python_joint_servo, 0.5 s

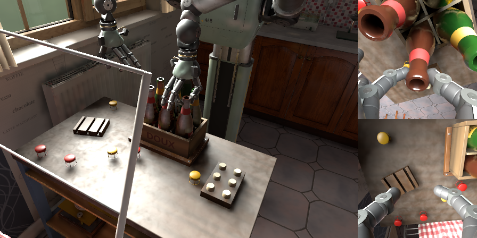R joints 129 52 -127 114 -75 21 57, 482 -298 270, 0 5 -100, -1 100 5, 45, tips 0 -32 145, 23 103 129, 0 31 146, -23 102 129. L joints 121 8 -120 105 -64 16 151, 506 40 235, 13 10 -99, -84 54 -5, 20, tips 0 20 144, 23 -78 145, 0 -17 146, -23 -78 145. Torso joints 732. Base. Camera 1217 378 702, -73 -37 -57, -48 87 5
right.servo_j([2.253, 0.915, -2.209, 1.992, -1.303, 0.358, 0.988])
right.gripper.move(0.045)
right.move_thumb(0.000, -0.032, 0.145)
right.move_index(0.023, 0.103, 0.129)
right.move_middle(0.000, 0.031, 0.146)
right.move_ring(-0.023, 0.102, 0.129)
left.servo_j([2.116, 0.138, -2.099, 1.839, -1.121, 0.287, 2.639])
left.gripper.move(0.020)
left.move_thumb(0.000, 0.020, 0.144)
left.move_index(0.023, -0.078, 0.145)
left.move_middle(0.000, -0.017, 0.146)
left.move_ring(-0.023, -0.078, 0.145)
torso.move(0.732)
base.move(0.000, 0.000, 0.000)

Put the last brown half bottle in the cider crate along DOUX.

right.servo_j([2.254, 0.917, -2.209, 1.994, -1.303, 0.357, 0.988])
right.gripper.move(0.046)
right.move_thumb(0.000, -0.033, 0.145)
left.servo_j([2.111, 0.141, -2.100, 1.839, -1.121, 0.280, 2.637])
left.gripper.move(0.005)
left.move_thumb(0.000, 0.004, 0.138)
left.move_middle(0.000, 0.008, 0.135)
left.move_ring(-0.023, -0.079, 0.145)
